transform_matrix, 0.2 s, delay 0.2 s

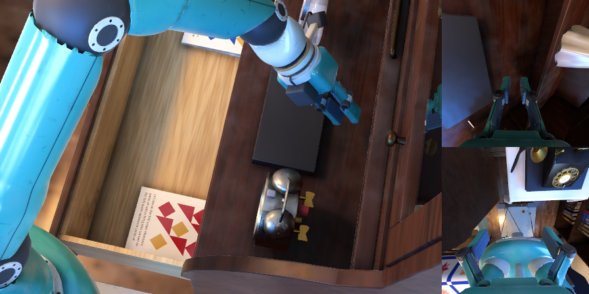R 439 8 965, 0 0 -100, 0 -100 0, 96. L 485 531 828, 66 -14 -74, 74 0 67, 19. Camera 361 126 1717, -6 33 -94, 98 22 2
right matrix: 1.000 0.000 -0.001 0.439 0.000 -1.000 0.000 0.008 -0.001 0.000 -1.000 0.965; gripper: 0.096
left matrix: 0.089 0.745 0.662 0.485 0.991 0.003 -0.136 0.531 -0.103 0.668 -0.737 0.828; gripper: 0.019

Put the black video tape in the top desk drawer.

left matrix: 0.089 0.744 0.662 0.495 0.991 0.002 -0.136 0.530 -0.103 0.668 -0.737 0.806; gripper: 0.046
